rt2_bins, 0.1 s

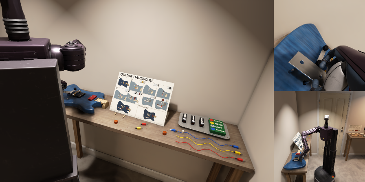R 538 -52 112, 0 0 -100, 78 -63 0, 17, tips 14 19 91, 15 58 92, 5 38 52, -8 36 47, -18 35 43. Base. Camera -610 -171 657, 83 -35 -44, -36 -93 7

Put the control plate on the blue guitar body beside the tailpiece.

0 128 128 120 130 128 126 250 128 128 128 128 128 128 128 128 128 128 128 128 128 128 128 128 128 128
